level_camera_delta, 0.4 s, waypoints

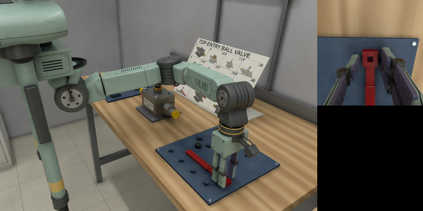R 189 503 544, 2 100 -2, -85 0 -53, 37. Base. Camera 534, 0 46 89, 100 0 0

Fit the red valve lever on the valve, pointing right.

R500508500 B500500500
